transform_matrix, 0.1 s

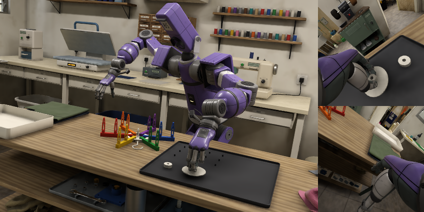R 371 -389 71, 0 0 -100, 96 30 0, 96, tips 15 -12 123, 21 106 124, 4 106 125, -13 107 122. L 580 585 37, 0 0 -100, -90 -43 0, 15, tips 16 -32 124, 24 -62 125, 7 -63 125, -10 -40 59. Base. Camera 1404 1348 489, -63 -75 -22, -78 62 9
right matrix: -0.296 0.955 0.002 0.371 0.955 0.296 -0.004 -0.389 -0.004 0.001 -1.000 0.071; gripper: 0.096; thumb: 0.015 -0.012 0.123; index: 0.021 0.106 0.124; middle: 0.004 0.106 0.125; ring: -0.013 0.107 0.122
left matrix: 0.427 -0.904 0.000 0.580 -0.904 -0.427 0.002 0.585 -0.002 -0.001 -1.000 0.037; gripper: 0.015; thumb: 0.016 -0.032 0.124; index: 0.024 -0.062 0.125; middle: 0.007 -0.063 0.125; ring: -0.010 -0.040 0.059
base: 0.000 0.000 0.000

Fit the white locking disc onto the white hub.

left matrix: 0.428 -0.904 -0.001 0.580 -0.904 -0.428 0.003 0.585 -0.003 0.000 -1.000 0.043; gripper: 0.000; thumb: 0.018 -0.056 0.115; index: 0.022 -0.051 0.122; middle: 0.006 -0.051 0.120; ring: -0.010 -0.041 0.057
